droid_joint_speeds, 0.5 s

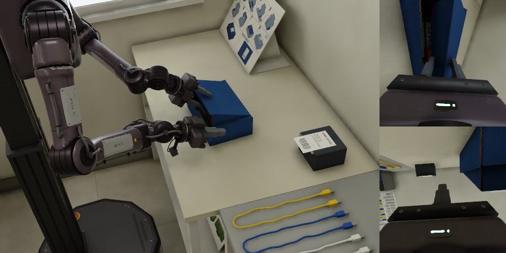R joints -8 36 -45 95 39 -14 32, 502 -207 125, 94 1 -34, -1 100 0, 0. L joints 15 12 -67 84 44 -51 -62, 514 -3 113, 75 0 -67, 67 1 75, 42. Torso joints 860. Base. Camera 127 -1262 1099, 19 74 -64, 95 -31 -8

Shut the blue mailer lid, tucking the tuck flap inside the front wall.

[0.00, 0.00, 0.00, 0.01, 0.00, 0.00, 0.00, 1.00, 0.02, -0.04, 0.39, 0.14, -0.77, -0.63, 0.28, 0.51, -0.002, 0.000, 0.000, 0.000]
